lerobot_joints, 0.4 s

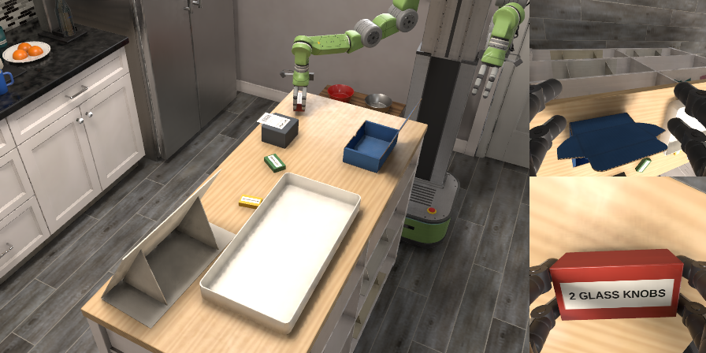R joints 41 3 61 33 140 119 -100, 456 -508 926, 0 -1 -100, -94 -33 0, 93, tips 19 -55 147, 18 54 147, -18 55 147, -18 -55 147. L joints 1 -11 90 60 119 154 -65, 560 197 1200, 40 -7 -91, 91 0 40, 96, tips 18 56 147, 18 -56 147, -18 -56 147, -18 56 147. Torso joints 800. Base. Camera 2293 206 2133, -69 -33 -64, -43 90 -1
{"right_j1.pos": 40.9, "right_j2.pos": 3.3, "right_j3.pos": 60.6, "right_j4.pos": 32.9, "right_j5.pos": 140.1, "right_j6.pos": 118.9, "right_j7.pos": -100.4, "right_grip.pos": 74, "right_thumb_x.pos": 18.7, "right_thumb_y.pos": -55.2, "right_thumb_z.pos": 146.8, "right_index_x.pos": 18.4, "right_index_y.pos": 54.2, "right_index_z.pos": 147.2, "right_middle_x.pos": -18.4, "right_middle_y.pos": 54.7, "right_middle_z.pos": 146.8, "right_ring_x.pos": -18.4, "right_ring_y.pos": -54.6, "right_ring_z.pos": 146.8, "left_j1.pos": 1.2, "left_j2.pos": -10.7, "left_j3.pos": 90.1, "left_j4.pos": 60.1, "left_j5.pos": 119.2, "left_j6.pos": 154.1, "left_j7.pos": -64.7, "left_grip.pos": 76, "left_thumb_x.pos": 18.4, "left_thumb_y.pos": 56.3, "left_thumb_z.pos": 146.8, "left_index_x.pos": 18.4, "left_index_y.pos": -56.1, "left_index_z.pos": 146.9, "left_middle_x.pos": -18.4, "left_middle_y.pos": -56.3, "left_middle_z.pos": 146.8, "left_ring_x.pos": -18.4, "left_ring_y.pos": 56.2, "left_ring_z.pos": 146.8, "t1.pos": 800.1, "forward.pos": 0.0, "left.pos": 0.0, "turn_left.pos": 0.0}

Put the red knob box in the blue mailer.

{"right_j1.pos": 35.7, "right_j2.pos": 0.3, "right_j3.pos": 73.4, "right_j4.pos": 32.0, "right_j5.pos": 131.0, "right_j6.pos": 133.6, "right_j7.pos": -102.7, "right_grip.pos": 62, "right_thumb_x.pos": 18.7, "right_thumb_y.pos": -41.0, "right_thumb_z.pos": 146.7, "right_index_x.pos": 18.4, "right_index_y.pos": 32.6, "right_index_z.pos": 147.0, "right_middle_x.pos": -18.4, "right_middle_y.pos": 33.0, "right_middle_z.pos": 146.6, "right_ring_x.pos": -18.4, "right_ring_y.pos": -33.3, "right_ring_z.pos": 146.5, "left_j1.pos": 1.1, "left_j2.pos": -10.6, "left_j3.pos": 90.0, "left_j4.pos": 60.0, "left_j5.pos": 119.2, "left_j6.pos": 154.1, "left_j7.pos": -64.7, "left_grip.pos": 76, "left_thumb_x.pos": 18.4, "left_thumb_y.pos": 56.7, "left_thumb_z.pos": 146.8, "left_index_x.pos": 18.4, "left_index_y.pos": -56.4, "left_index_z.pos": 146.9, "left_middle_x.pos": -18.4, "left_middle_y.pos": -56.5, "left_middle_z.pos": 146.8, "left_ring_x.pos": -18.4, "left_ring_y.pos": 56.5, "left_ring_z.pos": 146.7, "t1.pos": 800.1, "forward.pos": 0.0, "left.pos": 0.0, "turn_left.pos": 0.0}
